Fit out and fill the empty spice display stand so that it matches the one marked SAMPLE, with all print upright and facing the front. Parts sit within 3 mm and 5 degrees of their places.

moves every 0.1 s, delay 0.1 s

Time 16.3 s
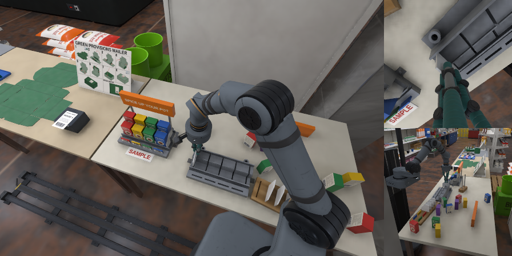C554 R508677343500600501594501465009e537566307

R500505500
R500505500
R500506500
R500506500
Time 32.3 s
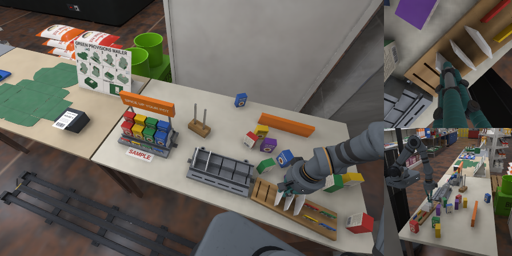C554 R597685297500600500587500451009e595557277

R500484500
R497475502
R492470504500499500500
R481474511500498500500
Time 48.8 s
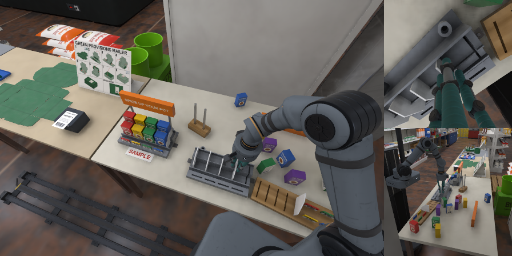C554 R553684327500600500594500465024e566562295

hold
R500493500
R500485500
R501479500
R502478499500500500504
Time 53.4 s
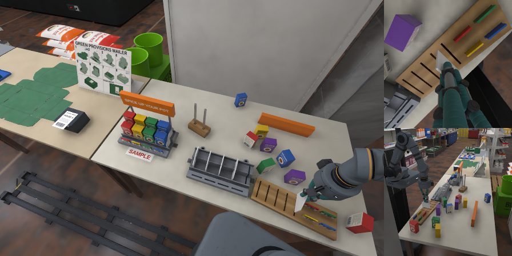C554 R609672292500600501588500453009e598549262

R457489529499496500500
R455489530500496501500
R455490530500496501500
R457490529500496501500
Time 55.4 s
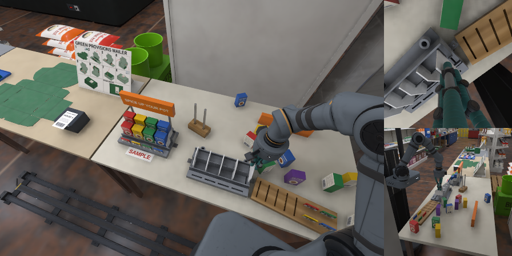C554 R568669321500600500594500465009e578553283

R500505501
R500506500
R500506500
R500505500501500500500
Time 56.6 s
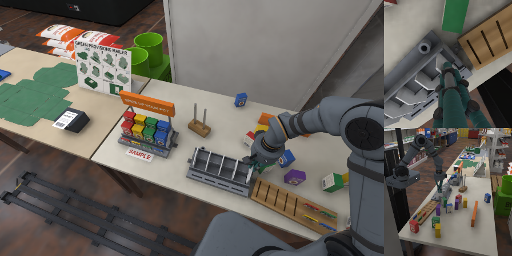C554 R568677321500600502594501465009e577556286

R500506500
R500506500
R500505500
R500506500
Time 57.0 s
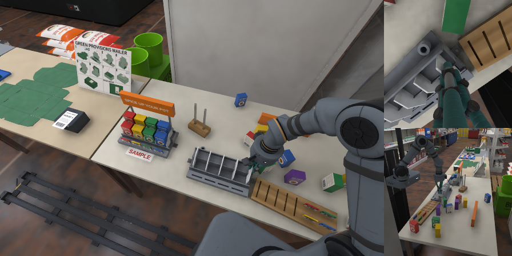C554 R568679321500600502594501465009e576558288

R500506500499500500500
R500505500
R500505500
R500506500
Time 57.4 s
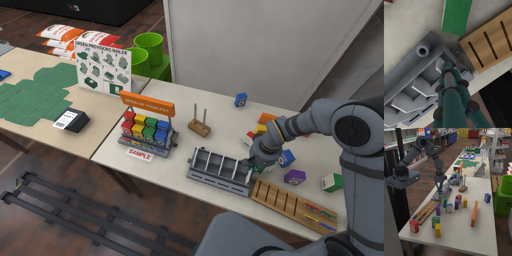C554 R568682321500600501594500465009e576559290

R500506499
R500504500
R500502500
R500501500499500500500
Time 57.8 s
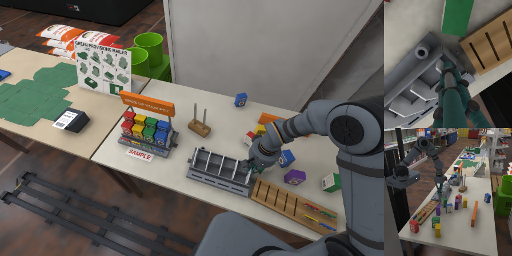C554 R568684321500600501594500465009e576560291

hold
hold
R500501500500500500515
hold
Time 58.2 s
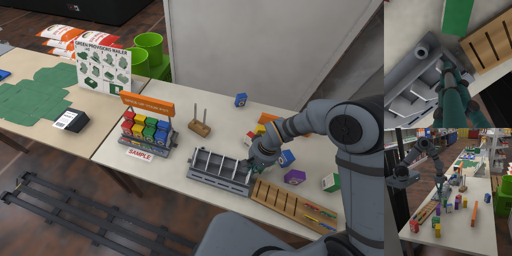C554 R568684321500600500594500465009e576560291

hold
hold
hold
hold
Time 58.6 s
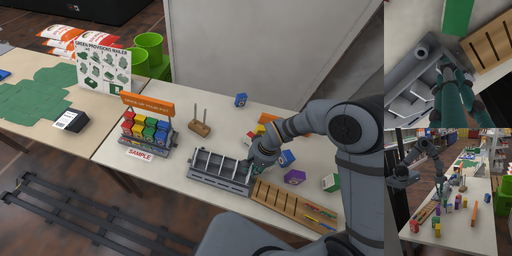C554 R568684321500600500594500465024e576561291

hold
hold
R500492500
R500483500
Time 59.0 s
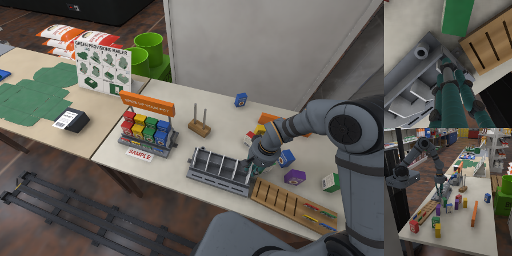C554 R568683321500600500594500465024e576560290

R500478500
R502478499500499500504
R505485498500497500500
R509493495500494500500
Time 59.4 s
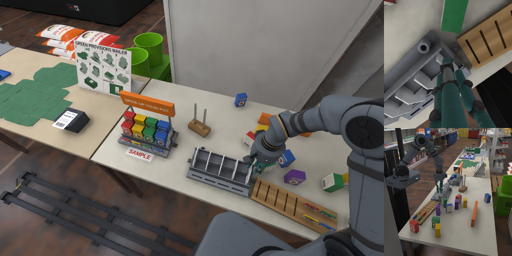C554 R569674321500600500594501467028e578555285

R516498490500489500500
R525501486500484500500
R534505481500478500500
R541508477500473500500
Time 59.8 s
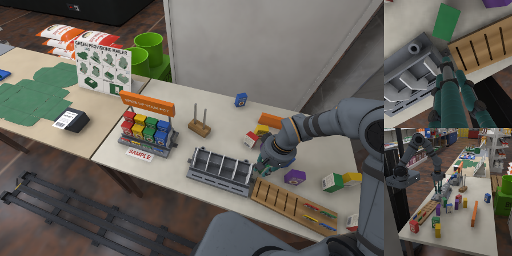C554 R579675315499600501599501490028e584553281

R545510474500470499500
R546512474500469499500
R546513473499469499500
R546512473499469499500
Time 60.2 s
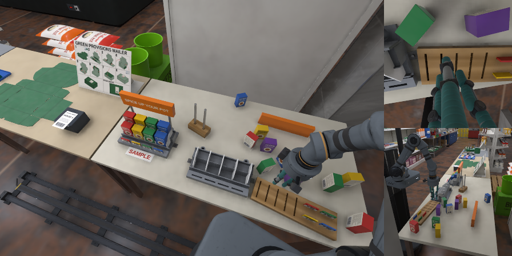C554 R598680303499600500594500534028e595554276

R546512474500469499500
R545512474500470500500e531509486
R541511477499472499500e526509485
R536509480500475499500e523508487
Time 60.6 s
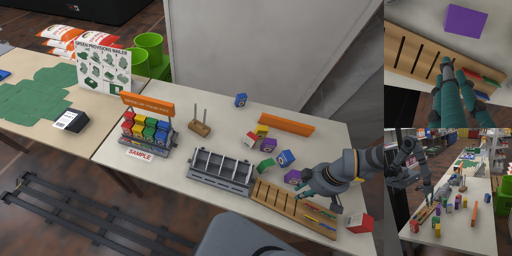C554 R617685292499600500571501571028e608558270

R529508484500480499500
R522507487500485499500
R515506491500489499500
R510505495500493499500
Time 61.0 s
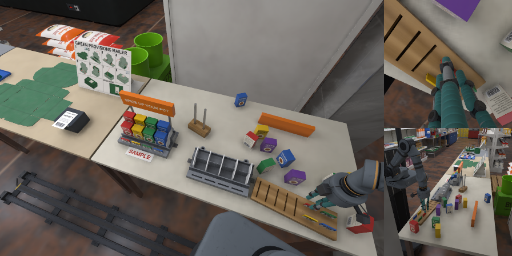C554 R627688286499600500551500586028e615560266

R505503498
hold
hold
hold
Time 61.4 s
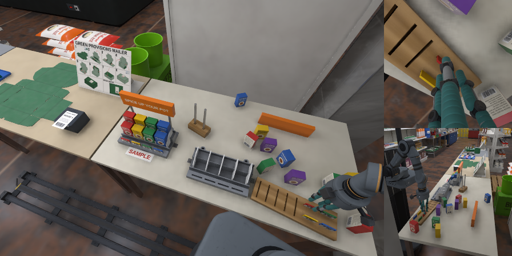C554 R628689285500600500549500587028e616561266

R499507500
R499514500
R499516500
R499514500500500500480
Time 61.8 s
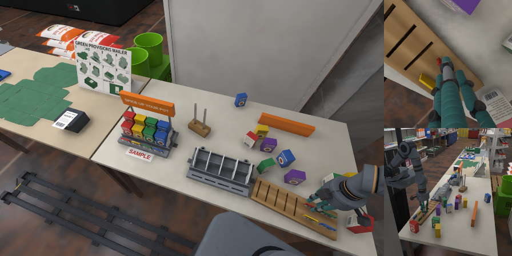C554 R628693285500600500549500587028e617564269

R500509499
hold
R500500500
hold
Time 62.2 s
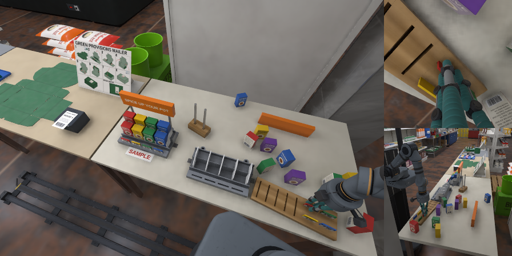C554 R628696285500600500549500587011e618566270

hold
hold
hold
hold
R500492500
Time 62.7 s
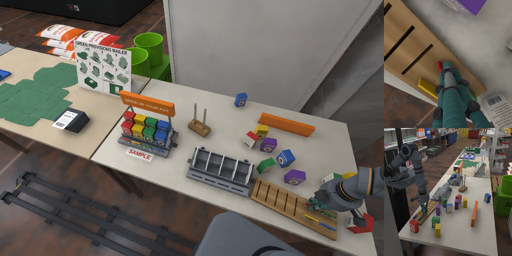C554 R628696285500600500549500587010e618566270

R499483500
R496475501
R490472503500499500500
R477479507
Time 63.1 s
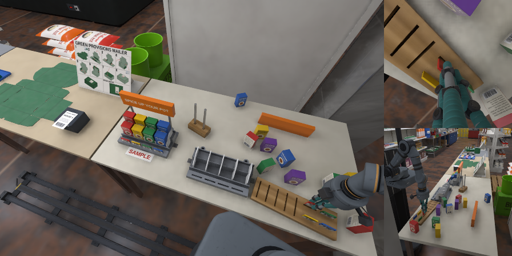C554 R626686286500600501549499587010e613558266

R463489511499499500500
R453495514499498500500
R448496515
R446496515500498501500
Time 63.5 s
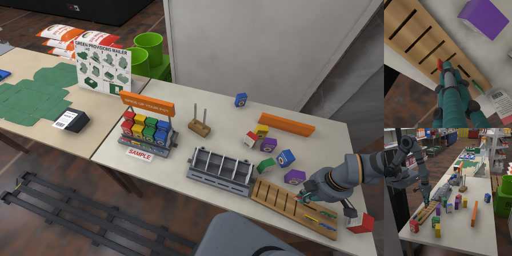C554 R608682291501600500547500588010e601554270

R445497515500498501500e467499507
R445497516500498501500e466500504
R445497515500498501500
R445496516500498502500
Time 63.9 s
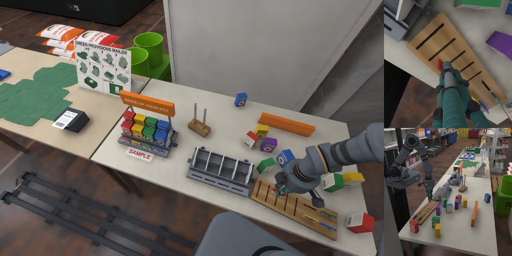C554 R585681299501600500544499590010e586554274

R445497516500498502500
R445498516500498501500
R445499515500498501500
R445499516500498501500
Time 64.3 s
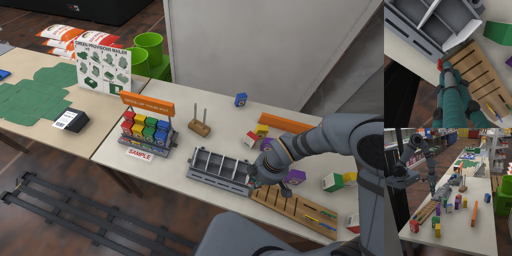C554 R562680306501600500541500591010e572555279

R446500515500498501500
R446500515500497501500
R446501515
R447504516501498501500
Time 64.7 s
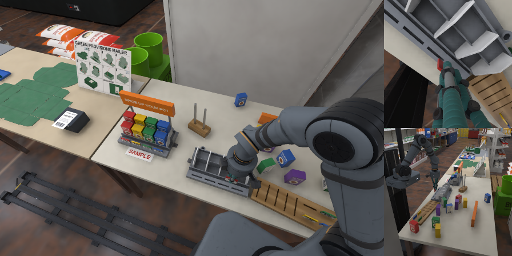C554 R539680313501600499539500592010e558558286

R447507515501498501500
R449509514500498501500
R453511514500498501500
R461513512
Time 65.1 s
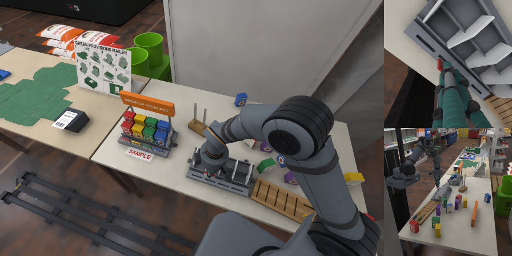C554 R517683319500600499536501593010e543565293

R471514508501499501500
R483513505
R493511502
R499506501
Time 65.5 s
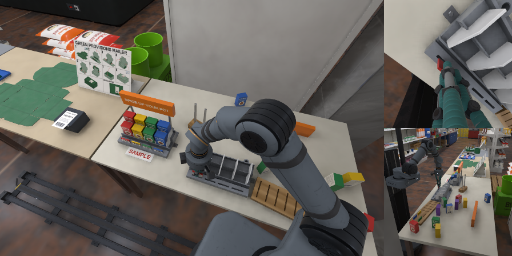C554 R508689322500600500535500594010e536570297

R500502500
hold
hold
hold
R500501500
